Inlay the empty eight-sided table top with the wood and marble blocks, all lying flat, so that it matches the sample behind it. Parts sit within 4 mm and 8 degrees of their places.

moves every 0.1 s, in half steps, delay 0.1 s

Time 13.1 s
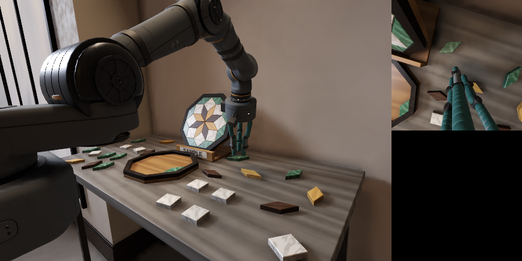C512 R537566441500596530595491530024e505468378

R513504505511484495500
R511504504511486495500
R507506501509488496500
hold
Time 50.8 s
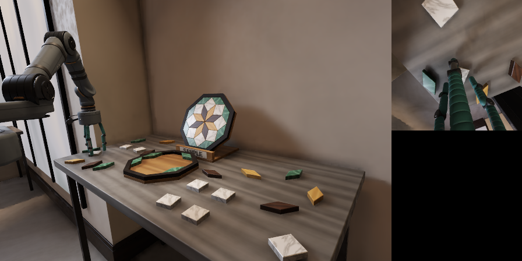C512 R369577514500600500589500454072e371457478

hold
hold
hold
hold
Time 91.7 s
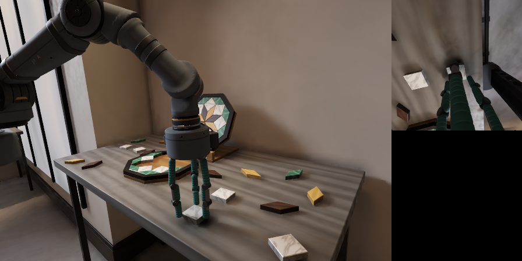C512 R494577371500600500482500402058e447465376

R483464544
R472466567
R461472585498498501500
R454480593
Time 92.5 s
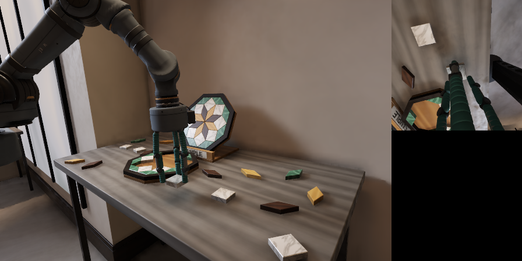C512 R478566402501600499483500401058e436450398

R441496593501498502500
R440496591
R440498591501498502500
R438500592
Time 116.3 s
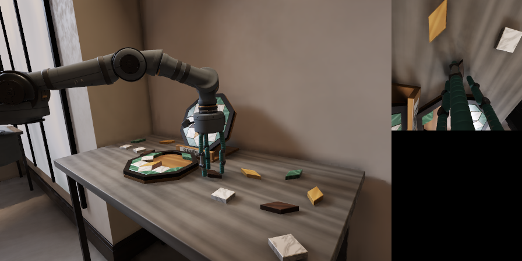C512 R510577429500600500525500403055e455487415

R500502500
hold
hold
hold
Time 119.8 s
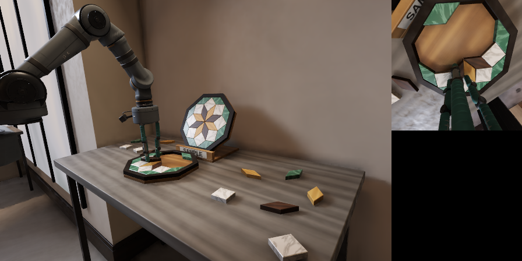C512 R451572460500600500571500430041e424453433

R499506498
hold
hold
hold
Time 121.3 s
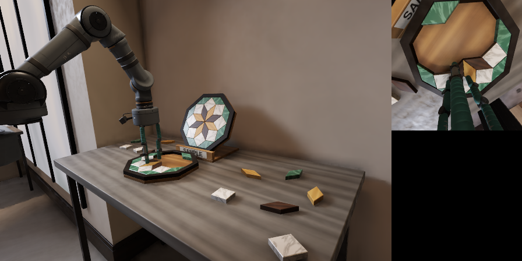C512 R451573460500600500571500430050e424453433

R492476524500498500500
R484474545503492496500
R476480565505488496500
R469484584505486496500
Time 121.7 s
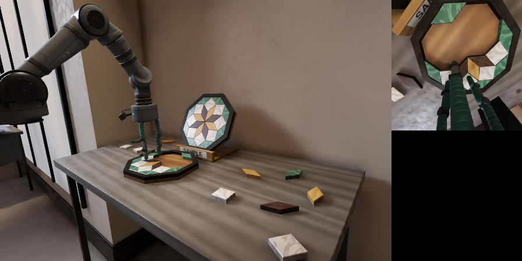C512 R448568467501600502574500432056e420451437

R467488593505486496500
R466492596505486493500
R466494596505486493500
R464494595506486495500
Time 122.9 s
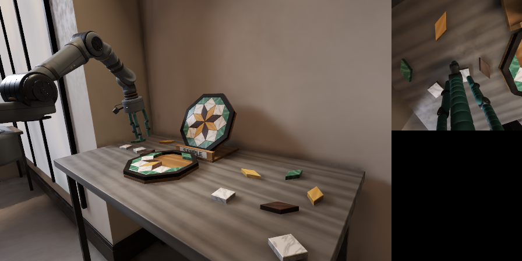C512 R426565529512598513591495458056e399464472

R466502596505486493500
R466504596505486491500
R466506594506486490500
R467508589506486490500
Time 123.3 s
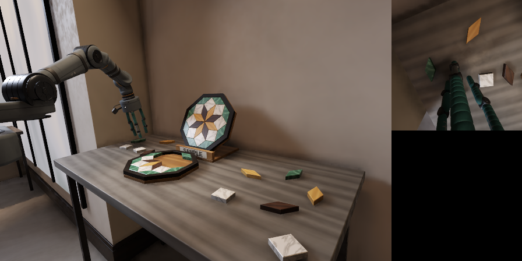C512 R418566550515597517594491467056e391475485

R473508582505488491500
R480510565505488491500
R486514549505488491500
R492512530504490494500
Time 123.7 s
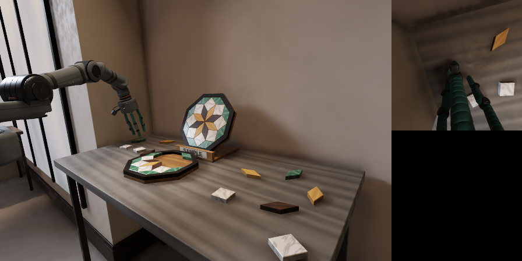C512 R413568566519596521596486476056e384487494

R496510515503494496500
R501506506
hold
hold
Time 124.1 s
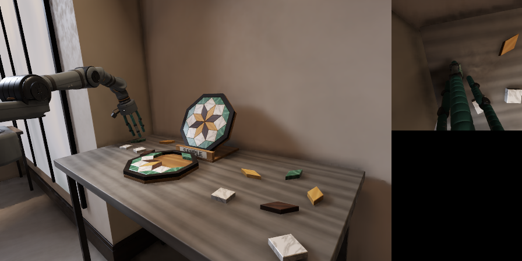C512 R412570569520595523597484479056e383489495

hold
hold
R502522499
R502540499
R503538501501500502500
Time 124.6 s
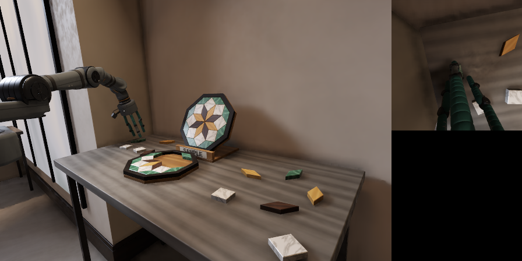C512 R412573568520595523597484479056e383491496

R501522502
R500508500502500499500
hold
hold
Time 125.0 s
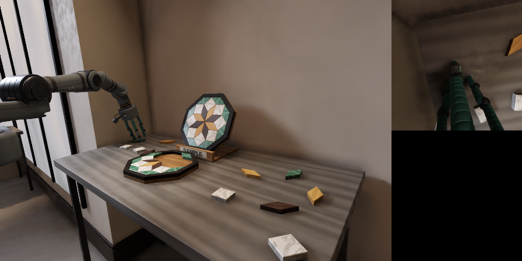C512 R412577569520595524597484479056e384492495

hold
R500502500500500500483
hold
hold
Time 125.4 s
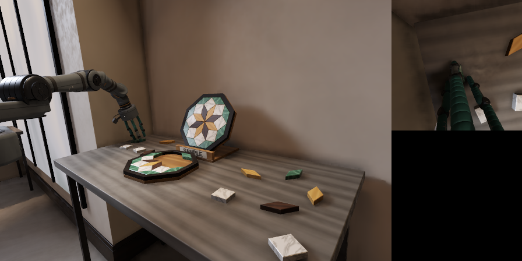C512 R412577569520595524597484479051e384492495

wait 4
R500500500500500500497
hold
hold
R496500495
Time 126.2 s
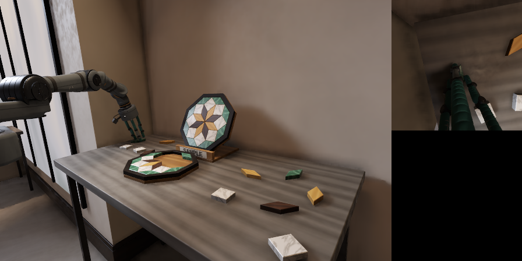C512 R412577569521595524597484479041e384492495

R487498491498500501500
R473498480
R462498472
R457498465e491462471
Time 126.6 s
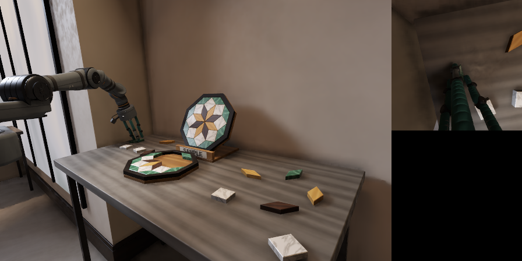C512 R408577566520595523597484480041e382486493

R457500465e488468475
R457500465e485472478
R458500467499500503500e487472477
R464500471
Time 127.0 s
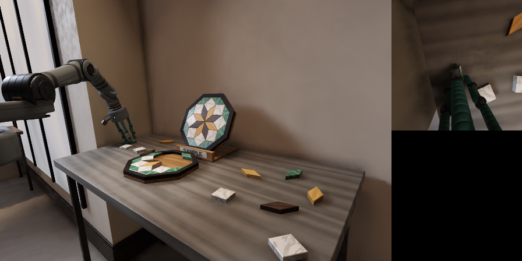C512 R398577558520595524597484479041e379479487

R473500477
R485500487
R495500498
hold
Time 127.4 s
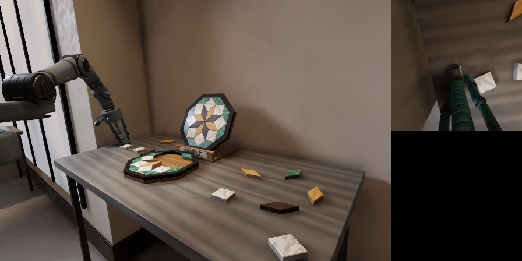C512 R394577554520595524597485479041e378477486

hold
R500500500500500500515
hold
hold
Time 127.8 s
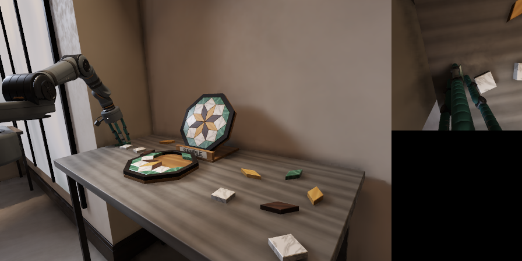C512 R394577554520595523597485479043e378477486

hold
hold
hold
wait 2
R500492500498498501500
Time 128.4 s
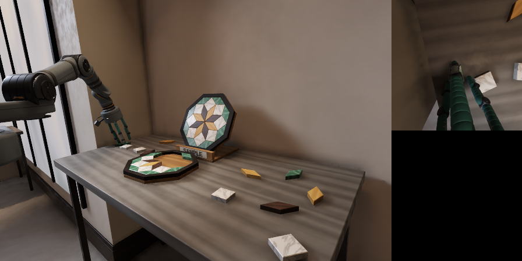C512 R394577554520595523597485479057e378477486

R499484498495496503500
R499476498485492510500
R498472496477488516500
R490478494474484519500
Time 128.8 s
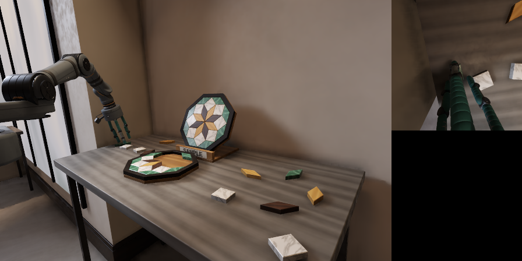C512 R394573554514598517598488485057e379477489

R487490491474484519500
R489498492480488514500
R494504496488494508500
hold
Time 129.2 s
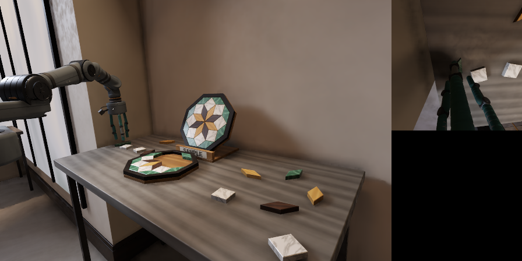C512 R391571552501600501600499496057e380485495

R501502497498500501500
R500500500
hold
hold
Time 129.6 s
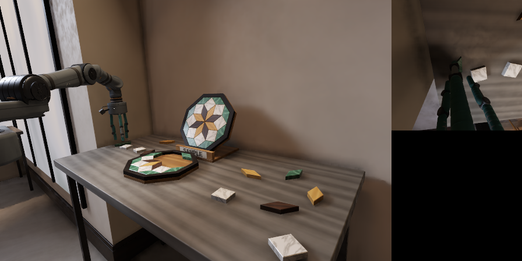C512 R391571552500600500600500496057e379486496

hold
R502514499
R503528501502500499500
R502530504
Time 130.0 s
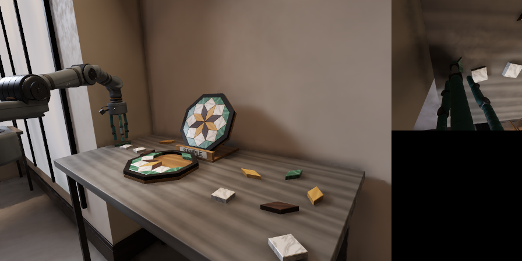C512 R391573552500600500600500496057e380487496

R499522503
hold
R498502501
hold
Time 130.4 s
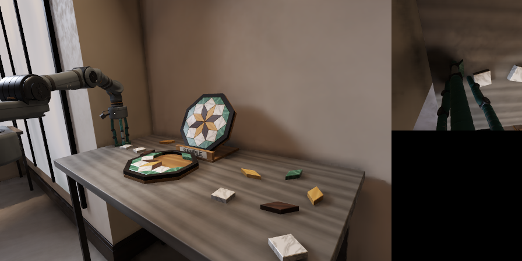C512 R391577553500600500600500496057e380489496

hold
R500502500500500500482
hold
R500502500
hold
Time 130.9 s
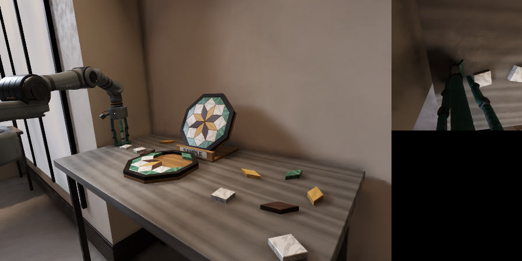C512 R391577553500600500600500496050e380489496

hold
hold
hold
hold
R502482499
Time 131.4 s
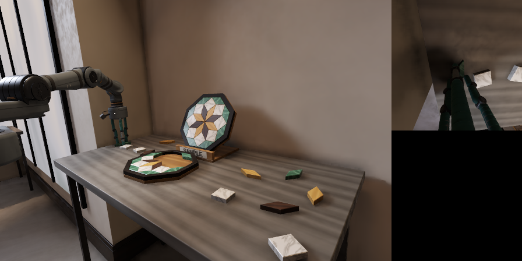C512 R391578553500600500600500496042e380489496

R506466495500504500500
R524460477500510500500
R544464459498516501500
R566470444499518503500
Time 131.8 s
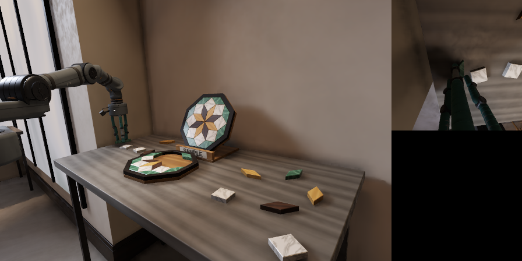C512 R395571550501600501600499491041e384480492

R575480435499518503500
R577488430500518500500
R577490430500518500500
R575492430498520501500
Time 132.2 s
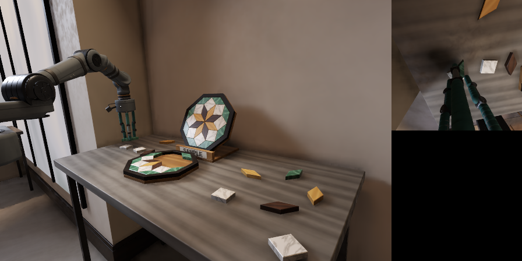C512 R411567535500600501597500478041e396470481

R578494431498520501500
R578498431498518501500
R577498430498518501500
R577498430497518499500e548492452
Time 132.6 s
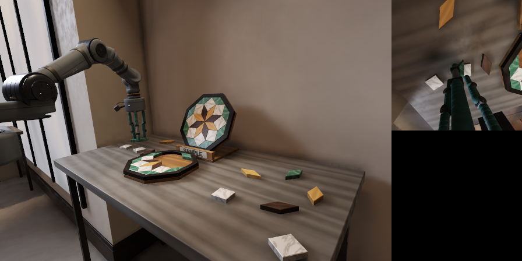C512 R428566520500600501593501464041e407465471

R578498431499518498500
R578498431500518500500
R578500431500520500500
R578502431498518501500
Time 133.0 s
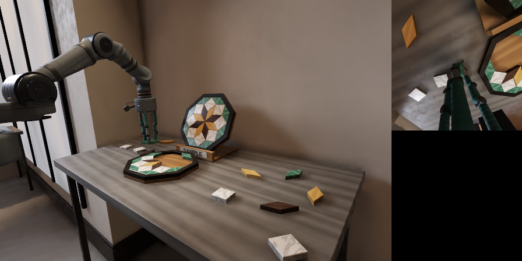C512 R445565505500600500587500451041e417463461

R578502431498518501500
R573504436499518498500
R565506442499518498500
R553506452499520498500
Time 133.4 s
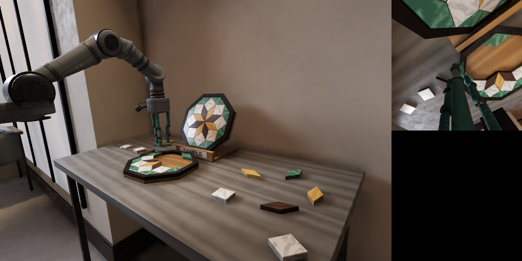C512 R461566491500600500579500439041e427465452

R541508465500518500500
R525510479500512500500
R513508489499508498500
R505504496
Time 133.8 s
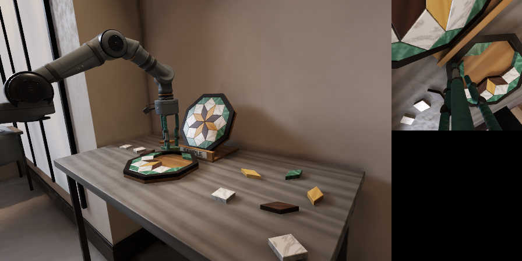C512 R469568484499600500572500430041e430467449

R500502500
hold
hold
hold
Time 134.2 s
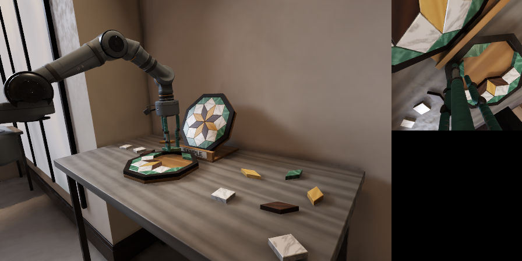C512 R469569484500600499571499430041e430467450

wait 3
R499504498501498502500
R497510499501496502500
R499512498
R500512500
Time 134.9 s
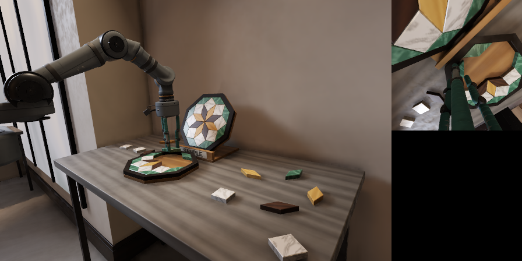C512 R469570484499600500572500431041e431468450

R501510502
R501510502
R501508502
R501506502
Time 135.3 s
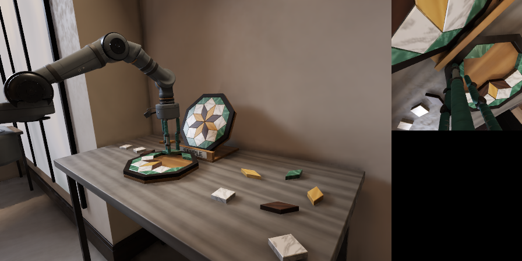C512 R469573484499600500572500431041e431469450

hold
hold
hold
R500500500502500499515
R500500500500500500509
